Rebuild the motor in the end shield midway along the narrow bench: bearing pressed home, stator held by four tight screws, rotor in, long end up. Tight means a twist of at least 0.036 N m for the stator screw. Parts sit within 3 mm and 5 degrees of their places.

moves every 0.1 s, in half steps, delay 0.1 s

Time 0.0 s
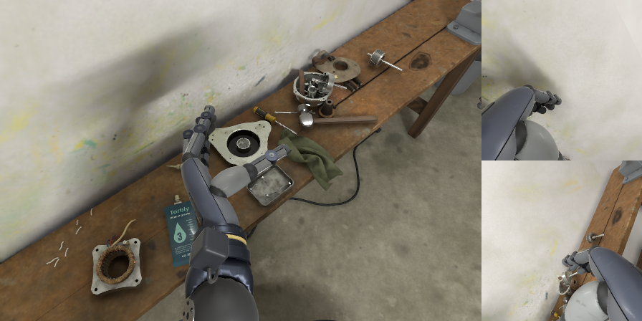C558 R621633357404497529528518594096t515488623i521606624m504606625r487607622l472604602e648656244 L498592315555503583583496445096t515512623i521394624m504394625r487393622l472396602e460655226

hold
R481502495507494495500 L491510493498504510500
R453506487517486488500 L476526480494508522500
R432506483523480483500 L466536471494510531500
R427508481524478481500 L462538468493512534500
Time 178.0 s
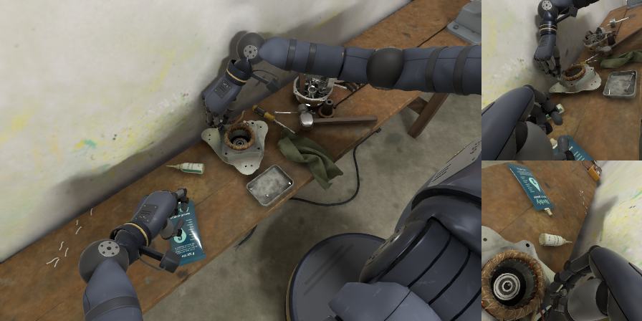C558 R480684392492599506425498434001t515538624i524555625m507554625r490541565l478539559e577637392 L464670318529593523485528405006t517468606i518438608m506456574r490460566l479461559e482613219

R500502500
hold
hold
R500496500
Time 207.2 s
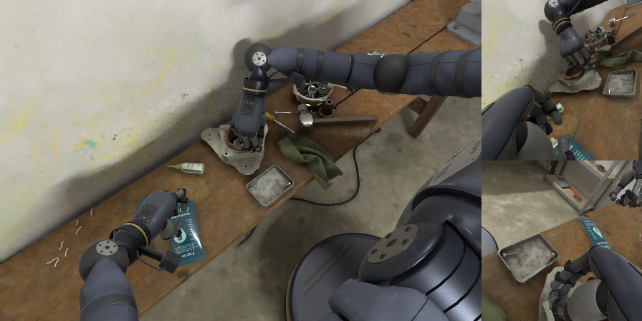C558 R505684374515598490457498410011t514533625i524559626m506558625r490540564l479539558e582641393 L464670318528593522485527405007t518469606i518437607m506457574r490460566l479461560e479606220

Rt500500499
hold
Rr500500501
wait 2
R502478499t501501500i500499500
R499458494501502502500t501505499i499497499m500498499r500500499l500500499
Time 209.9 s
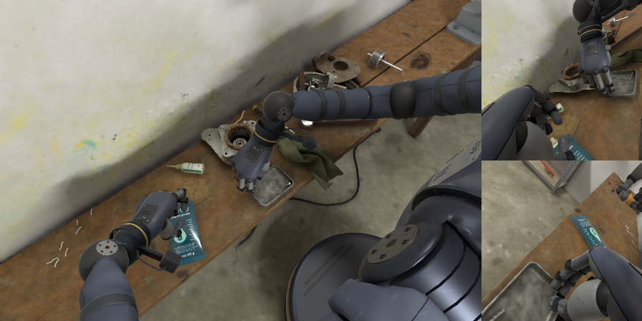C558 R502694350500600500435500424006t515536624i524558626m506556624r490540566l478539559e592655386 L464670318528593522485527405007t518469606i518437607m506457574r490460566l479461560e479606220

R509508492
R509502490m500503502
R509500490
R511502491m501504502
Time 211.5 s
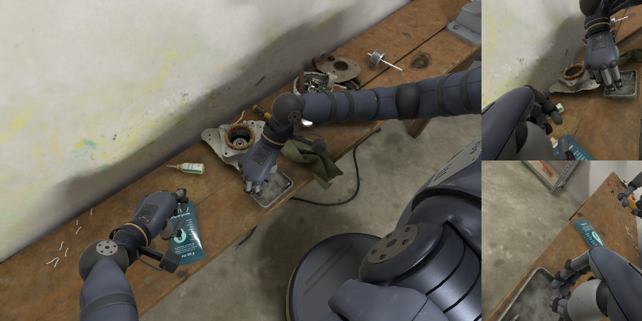C558 R505692348500600500431500428007t515536624i523558626m507558625r490540566l478539559e595657386 L464670318528593522485527405007t518469606i518437607m506457574r490460566l479461560e479606220

R491504515500518500500
hold
hold
R500500500
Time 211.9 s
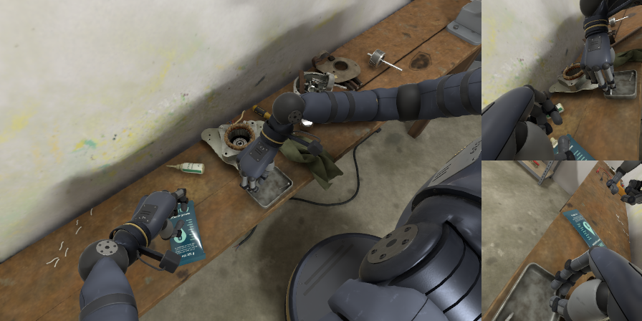C558 R504692350500600500425500433007t515536624i523558626m507558625r490540566l478539559e596657386 L464670318528593522485527405007t518469606i518437607m506457574r490460566l479461560e479606220

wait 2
R500508500
R502516499
R503516497
R505510496
R508504494
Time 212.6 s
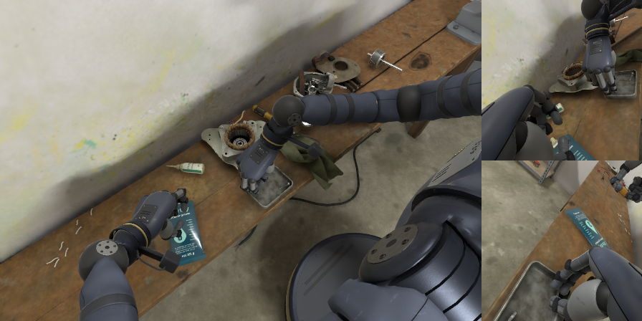C558 R504695349500600500426500433007t515536624i523558626m507558625r490540566l478539559e597658385 L464670318528593522485527405007t518469606i518437607m506457574r490460566l479461560e479606220

R510500493
R513500494
R513502494
R514502496
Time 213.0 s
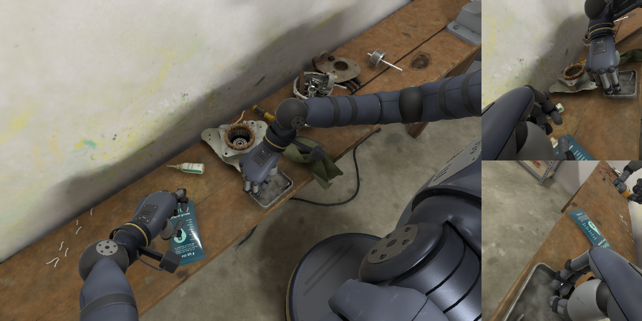C558 R507695348500600500425500433007t515536624i523558626m507558625r490540566l478539559e599659385 L464670318528593522485527405007t518469606i518437607m506457574r490460566l479461560e479606220

R514498496
R508486499
R504476498
R500482500
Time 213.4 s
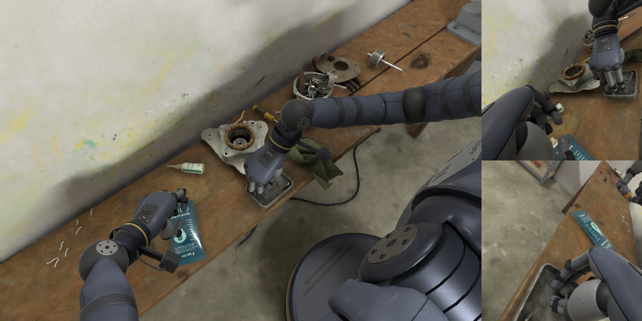C558 R509693347500600500426500433007t515536624i523558626m507558625r490540566l478539559e600659386 L464670318528593522485527405007t518469606i518437607m506457574r490460566l479461560e479606220

hold
hold
R484502509500486500500
R472506516500474500500
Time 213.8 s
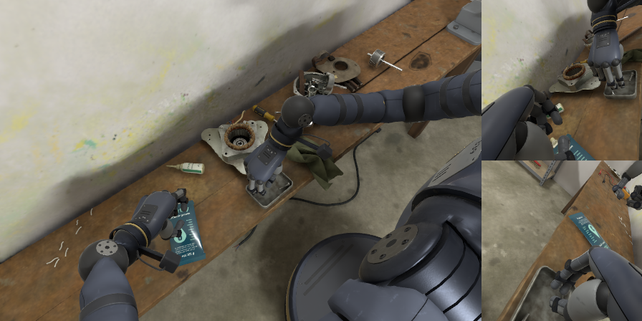C558 R509692347500600500426500432007t515536624i523558626m507558625r490540566l478539559e598658386 L464670318528593522485527405007t518469606i518437607m506457574r490460566l479461560e479606220

R476510515500478500500
R488516507500486500500
R498516501501488502500
R504512498501486502500
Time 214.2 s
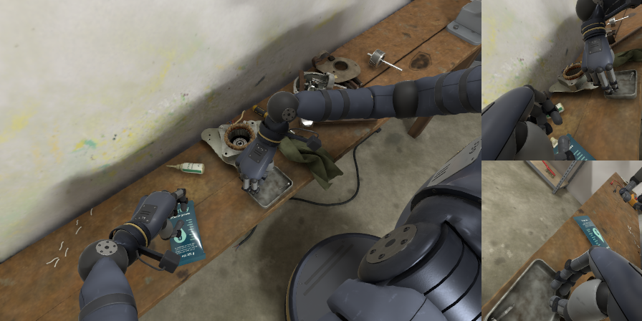C558 R504695350500600500437500422007t515536624i523558626m507558625r490540566l478539559e593655386 L464670318528593522485527405007t518469606i518437607m506457574r490460566l479461560e479606220

R508506499500476500500
R512504497500466500500
R510502498500462500500
R510500498500462500500
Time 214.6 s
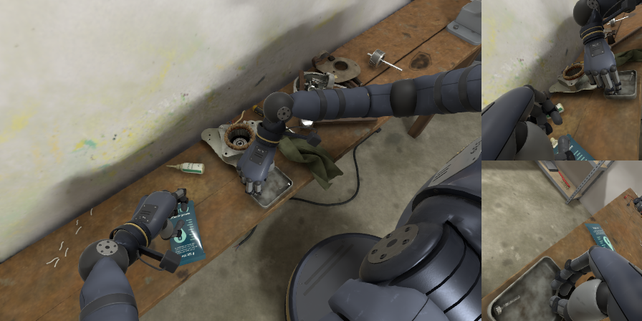C558 R506696349500600500454500411007t515536624i523558626m507557625r490540566l478539559e591653387 L464670318528593522485527405007t518469606i518437607m506457574r490460566l479461560e479606220

R508498499500462500500
R509500501500462500500
R510500502499462498500
R508500503499462498500
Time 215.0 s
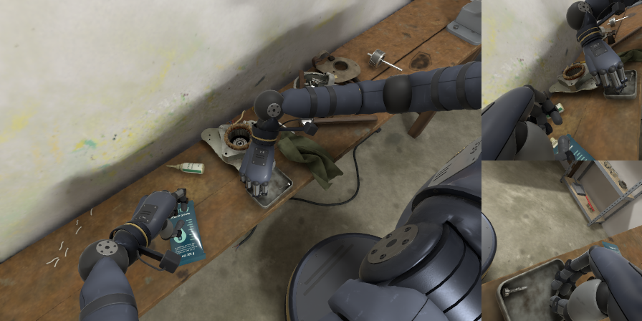C558 R508696349500600500481500402007t515536624i523558626m507558625r490540566l478539559e586650387 L464670318528593522485527405007t518469606i518437607m506457574r490460566l479461560e479606220

R508500503502462499500
R508498503502462499500e471472504
R508498503500462500500e470462511
R507498506500462500500e470456515
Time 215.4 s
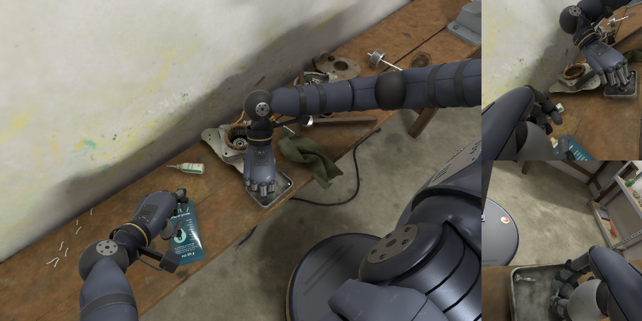C558 R510696350500600500509500400007t515536624i523558626m507558625r490540566l478539559e579644388 L464670318528593522485527405007t518469606i518437607m506457574r490460566l479461560e479606220

R507490506500468500500e473458514
R504478505500478500500e480462515
R503468501e489464520
R503466501499496498500e493468520
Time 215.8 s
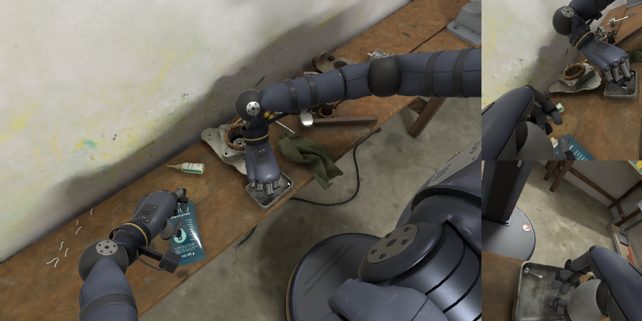C558 R511693351500600500530501405007t515536624i523558626m507558625r490540566l478539559e575636391 L464670318528593522485527405007t518469606i518437607m506457574r490460566l479461560e479606220

R500478500e496480511
R500492500500500500500e500492504
hold
hold
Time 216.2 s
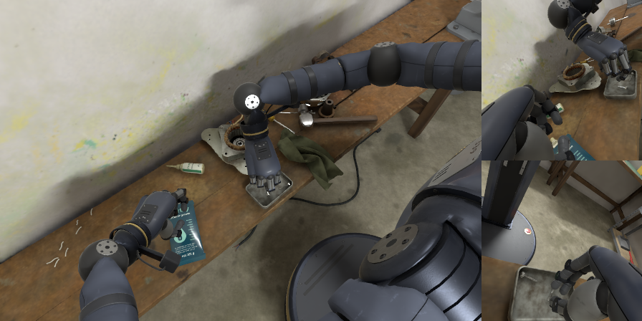C558 R511689351500600500530500405007t515536624i523558626m507558625r490540566l478539559e575633393 L464670318528593522485527405007t518469606i518437607m506457574r490460566l479461560e479606220

R500480500t500495500i500504500m500504500 Lt500496500i500504500
R500458500498502501500t500494500i500505500m500505500 Lt500495500
R503448501497512503500 Li500505500
R503452503494524507500 Lt500501500i500501500
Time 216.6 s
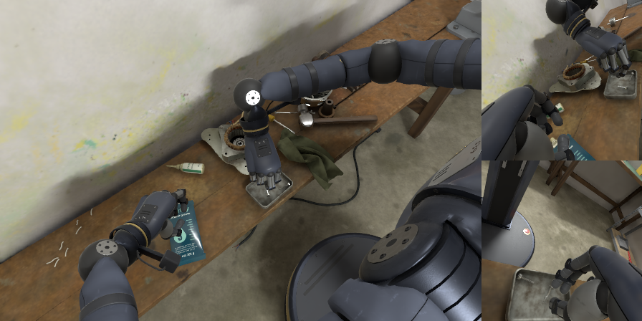C558 R511683351499600500529500404015t515532624i523562626m507562625r490540566l478539559e576631395 L464670318528593522485527405002t518465606i518440608m506457574r490460566l479461560e479606220

R503462503491530508500 Lt500500499i500502499m500500499r500500499l500500498
R503472503489534509500 Lt500501500i500501500m500499501r500500501l500501500
R503480501489534511500 Lt500499499i501503499m500499500r500500499l500500499
R504482500489534511500 Lt500498501i500501501m500500501r500500501l500500501
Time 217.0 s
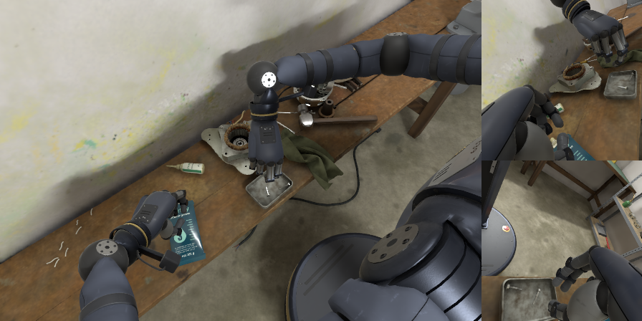C558 R511675351492600494506495400018t515530624i524563626m507563625r490540566l478539559e585634402 L464670318528593522485527405001t518465606i518442608m506457573r490460566l479461559e479606220

R504482500489534511500e550514524 Lt500498499i500501499r500499500
R505484502489534511500 Lt500499501i500499501m500500501r500500501
R503486503489534511500
R503486501489534509500 L503500503500502500500
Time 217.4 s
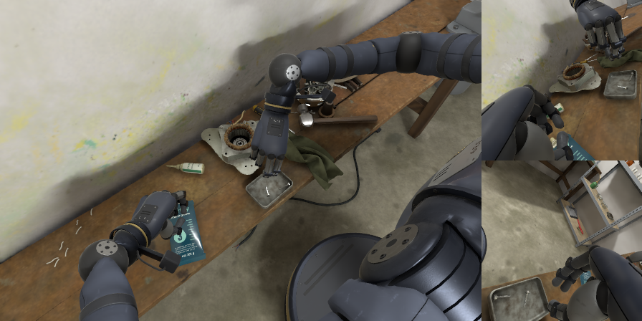C558 R512672351482598490482487403018t515530624i524563626m507563625r490540566l478539559e596637406 L464670318528593522485527405000t518464606i519442608m506457574r490460566l478461560e479606220

R503484501489534511500 L519506514501512506500
R504484500489534511500 L534510524501522513500
R505484502489534511500 L546512532502528514500e492526521
R504484500491534510500 L551514533503530516500
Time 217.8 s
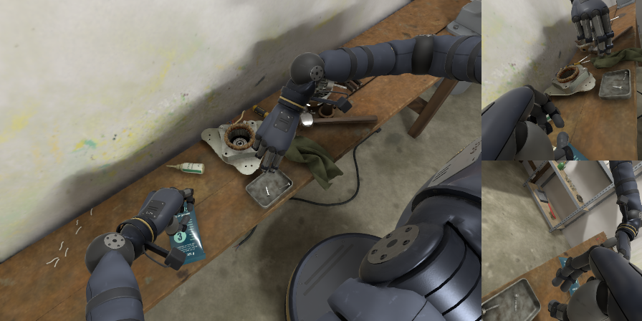C558 R512668351472595489459477412018t515530624i524563626m507563625r490540566l478539559e606641408 L468672321525595520473526407000t518464607i519442608m506456574r490460566l478461560e478610223

R504484500491534510500 L552514534503532516500
R504484500489534511500 L552514534503532516500
R503484501489534511500 L551514533503532516500
R504484498491534510500 L552514534501532517500
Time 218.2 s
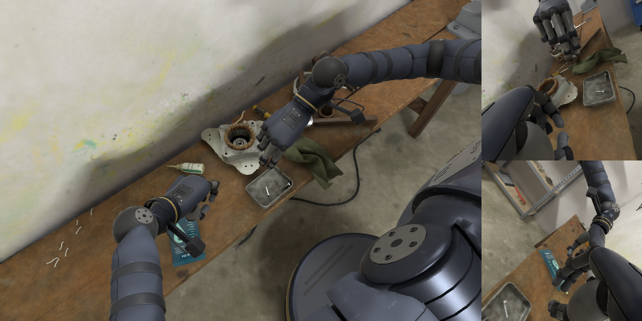C558 R512665352462592490440468427018t515530624i524563626m507563625r490540566l478539559e614645407 L479675329518597516449523417000t518464607i519442608m506456574r490460566l478461560e476618229

R504484498491534510500 L552516534501532517500
R504486498489534511500 L552520534500532515500
R502484499489534511500 L553524536499532513500
R504484498491534510500 L553528538497532512500
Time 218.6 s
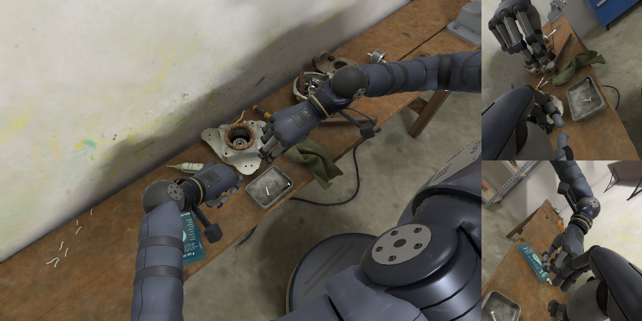C558 R512661352453588494427458446018t515530624i524563626m507563625r490540566l478539559e621653400 L490679336509599513428516432000t518464607i519442608m506456574r490460566l478461560e475626240

R504484498491534510500 L553534538494532511500
R502484499489534511500 L553536538491532510500
R502484499491534510500 L553540538491534508500e500534581
R502486499493532509500 L551540537490532507500
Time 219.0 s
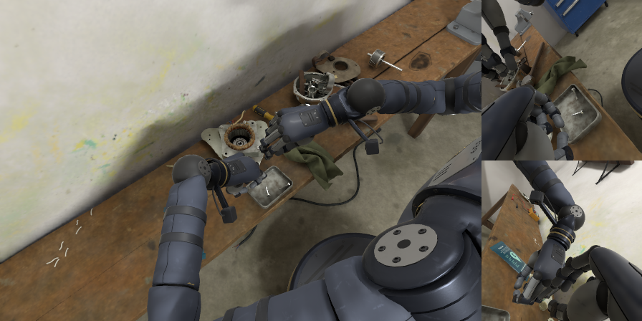C558 R513657352446584500420448470018t515530624i524563626m507563625r490540566l478539559e624664387 L501687344504600507413507451000t518464607i519442608m506456574r490460566l478461560e475635256

R503492501496520506500 L545536533492528506500
R501496502499508503500 L537528525493522505500
L522516515495514504500
hold
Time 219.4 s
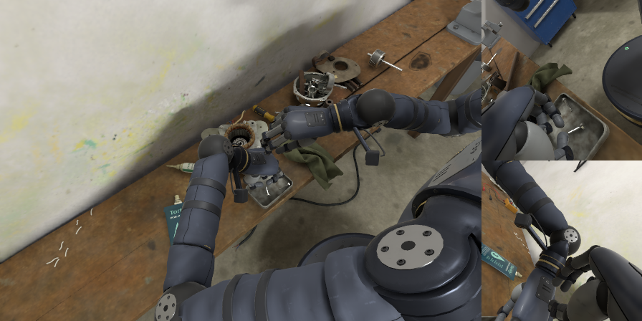C558 R513656352443582505419445481018t515530624i524563626m507563625r490540566l478539559e625667381 L510694350500600500405500468000t518464607i519442608m506456574r490460566l478461560e476640269

hold
hold
L503510501
L503520501
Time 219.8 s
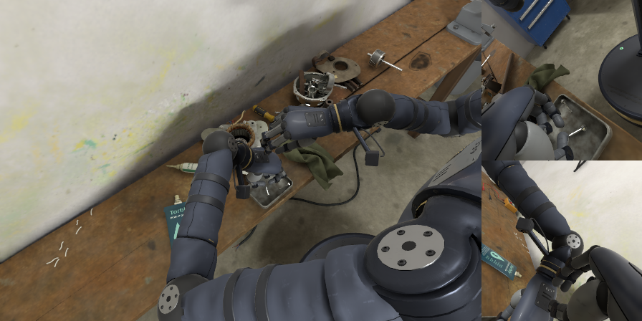C558 R513656352443582505419445481018t515530624i524563626m507563625r490540566l478539559e625667381 L510694350500600500405500470000t518464607i519442608m506456574r490460566l478461560e477640269

L503522501
L500520500
L500520500
L499518498
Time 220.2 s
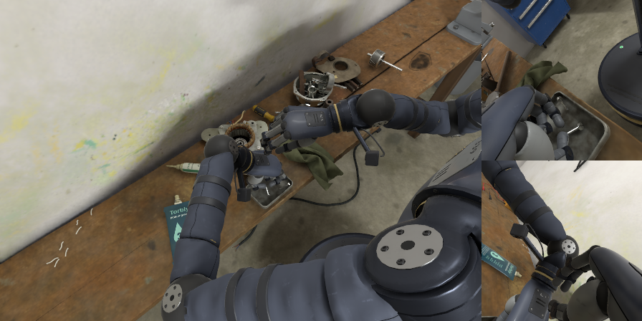C558 R513656352443582505419445481018t515530624i524563626m507563625r490540566l478539559e625667381 L510699350500600500405500469000t518464607i519442608m506456574r490460566l478461560e478642269

L500512496
L501506493
hold
Li499500500
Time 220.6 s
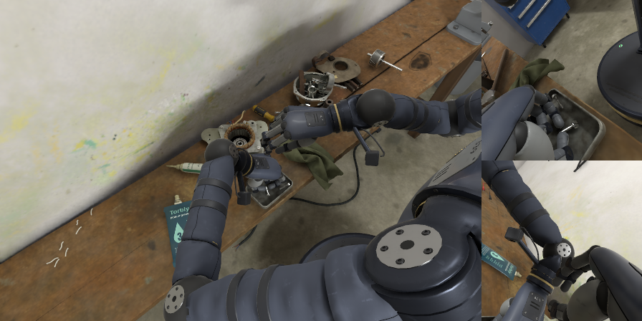C558 R513656352443582505419445481018t515530624i524563626m507563625r490540566l478539559e625667381 L510701350500600500405500470000t518464607i519442608m506456574r490460566l478461560e478642268

hold
Lt500500499
Lt500497500i500504501
Lt500496500
Li501504500
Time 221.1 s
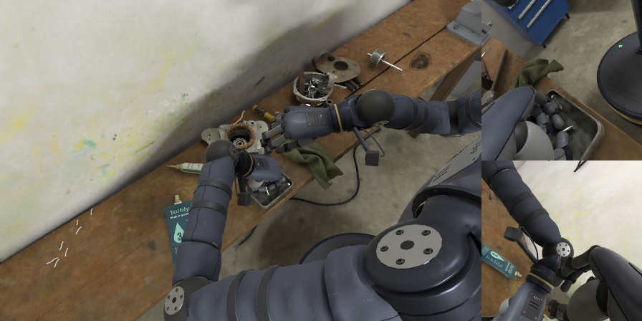C558 R513656352443582505419445481018t515530624i524563626m507563625r490540566l478539559e625667381 L511701350500600500405500470000t518461606i519445608m506456574r490460566l478461560e478642268

Lt500496500i501504500
Lt500500499i500501499
Lt500498498i500503498m500500498r500500498l501500498
Li500504498m500500497r500500497
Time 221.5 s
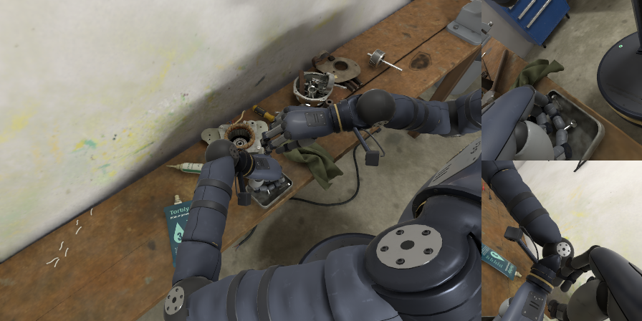C558 R513656352443582505419445481018t515530624i524563626m507563625r490540566l478539559e625667381 L510701350500600500405500470000t518460606i519446607m506456574r490460566l479461559e478642268

L499500498m500500497l501500497
L499494498m500500497r500500497
L500486500t501496498m500500497r500500497l500500497
L498472501m500500497r500500497
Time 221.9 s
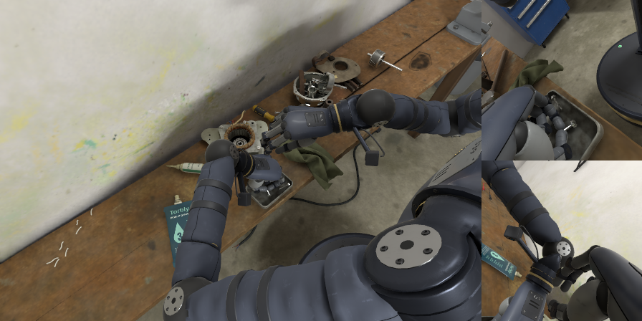C558 R513656352443582505419445481018t515530624i524563626m507563625r490540566l478539559e625667381 L510699349500600500405500469000t518461606i519447608m506456570r490460562l479461556e478642268

L498462501499498498500
L496460502495492493500m500500497r500499497l500499498
L495462504491484489500
L492468506485476485500
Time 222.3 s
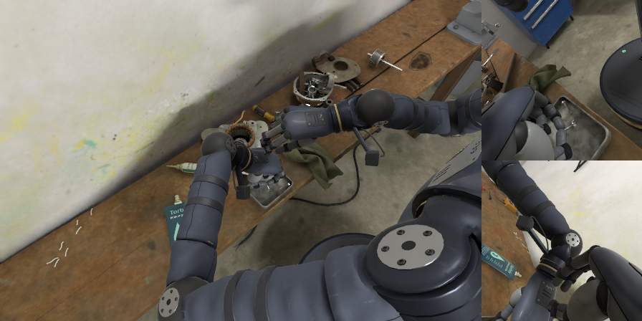C558 R513656352443582505419445481018t515530624i524563626m507563625r490540566l478539559e625667381 L510691350504600497407503464000t518460606i519447608m506456567r490459559l479460553e476639268

L492478506482472484500m500499498r500499499l500499499
L492484506481472482500
L489486505481472482500
L489486505483472481500r499499499
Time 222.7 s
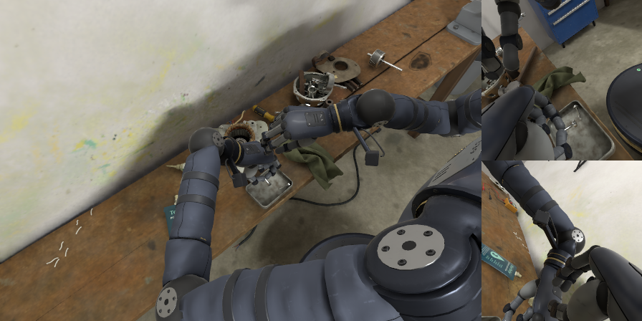C558 R513656352443582505419445481018t515530624i524563626m507563625r490540566l478539559e625667381 L508687350519597486417508445000t518460606i519447608m506455565r490459558l478459553e476639268

L489488505483472481500
L489488505481470482500
L489488505482470484500e495492493
L490488502482472484500
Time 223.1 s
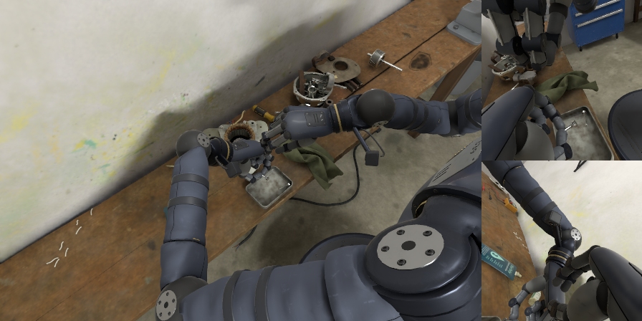C558 R513656352443582505419445481018t515530624i524563626m507563625r490540566l478539559e625667381 L507684351536591479433510427000t518460606i519447608m506455565r489458557l478459552e475638267

R499504498 L490488502483472481500
R489518500 L490488502483472481500
R477534501 L490488502481472482500
R470542502 L489488505481472482500
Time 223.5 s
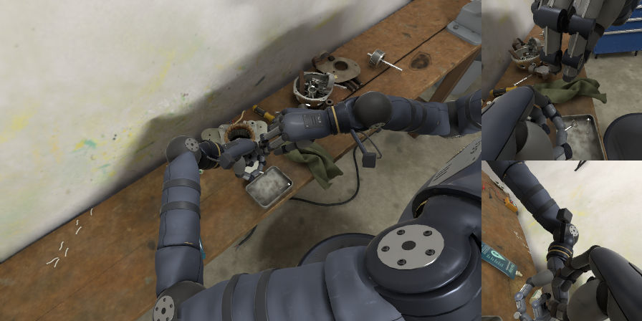C558 R510659352443582505419445481018t515530624i524563626m507563625r490540566l478539559e625668380 L505681352552582477451507413000t518460606i519447608m506455565r489458557l478459552e475638265

R473538503 L489488505481470482500
R484522503 L490488502484472483500
L491488499484472483500
R500500500 L492488501481472482500
